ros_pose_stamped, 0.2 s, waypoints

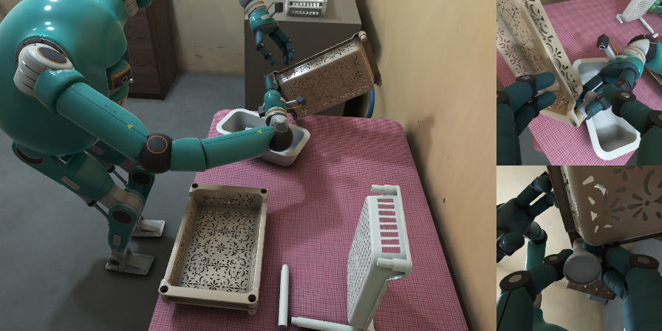R 607 7 917, -14 99 8, 31 13 -94, 6, tips 0 -13 146, 12 12 146, -12 10 144. L 626 34 978, 49 -62 -62, -63 -74 24, 50, tips 0 34 145, 12 -33 147, -12 -33 146. Camera 645 -949 1475, -8 73 -68, 99 11 0
right_pose: {position: {x: 0.6074, y: 0.0073, z: 0.9165}, orientation: {x: -0.657, y: -0.161, z: -0.071, w: 0.733}}
right_gripper: {position: 0.0062}
right_thumb: {thumb_x: 0.0000, thumb_y: -0.0126, thumb_z: 0.1455}
right_index: {index_x: 0.0115, index_y: 0.0119, index_z: 0.1459}
right_middle: {middle_x: -0.0115, middle_y: 0.0095, middle_z: 0.1445}
left_pose: {position: {x: 0.6261, y: 0.0344, z: 0.9781}, orientation: {x: 0.861, y: -0.260, z: 0.360, w: 0.249}}
left_gripper: {position: 0.0500}
left_thumb: {thumb_x: 0.0000, thumb_y: 0.0339, thumb_z: 0.1455}
left_index: {index_x: 0.0115, index_y: -0.0332, index_z: 0.1467}
left_middle: {middle_x: -0.0115, middle_y: -0.0332, middle_z: 0.1463}

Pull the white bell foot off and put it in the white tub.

right_pose: {position: {x: 0.6073, y: 0.0069, z: 0.9173}, orientation: {x: -0.657, y: -0.165, z: -0.074, w: 0.732}}
right_gripper: {position: 0.0000}
right_thumb: {thumb_x: 0.0000, thumb_y: 0.0137, thumb_z: 0.1314}
right_index: {index_x: 0.0115, index_y: -0.0098, index_z: 0.1356}
right_middle: {middle_x: -0.0115, middle_y: -0.0145, middle_z: 0.1304}
left_pose: {position: {x: 0.6331, y: 0.0393, z: 0.9692}, orientation: {x: 0.883, y: -0.186, z: 0.318, w: 0.293}}
left_gripper: {position: 0.0403}
left_thumb: {thumb_x: 0.0000, thumb_y: 0.0289, thumb_z: 0.1455}
left_index: {index_x: 0.0115, index_y: -0.0282, index_z: 0.1467}
left_middle: {middle_x: -0.0115, middle_y: -0.0282, middle_z: 0.1463}
